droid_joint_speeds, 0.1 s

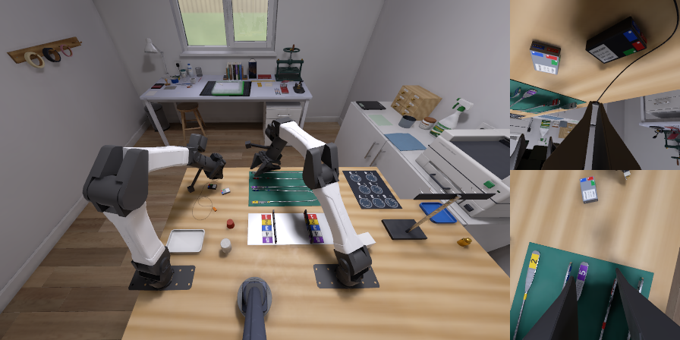R joints 23 56 40 85 60 88, 460 -1 959, -20 45 -87, 91 41 0, 44. L joints 12 13 113 20 62 -38, 456 158 921, 39 -56 -73, 85 53 4, 7. Camera -79 -1 1517, 70 -1 -72, -1 -100 0

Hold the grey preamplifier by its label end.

[0.43, 0.20, -0.29, -0.12, 0.02, 0.45, 0.41, -0.44, -0.48, 0.36, 0.49, -0.36, -0.69, 0.97]
